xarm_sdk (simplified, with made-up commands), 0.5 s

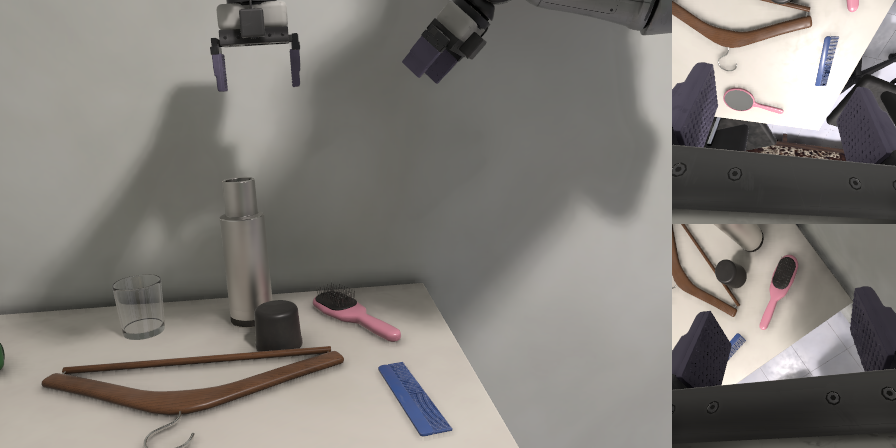R 458 -158 416, 64 27 -72, 27 -96 -12, 94. L 567 113 412, 0 0 -100, -70 -71 0, 94. Camera -80 694 408, 64 -73 -24, -76 -65 -6
right.set_servo_cartesian([457.8, -158.2, 416.3, -170.6, -42.8, 9.1])
right.set_gripper_position(850)
left.set_servo_cartesian([566.8, 112.8, 412.1, 179.9, 0.0, -44.8])
left.set_gripper_position(850)

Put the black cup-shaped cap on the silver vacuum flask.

right.set_servo_cartesian([457.8, -158.3, 386.9, -170.6, -42.8, 9.1])
left.set_servo_cartesian([567.0, 112.9, 382.5, 180.0, 0.0, -44.9])
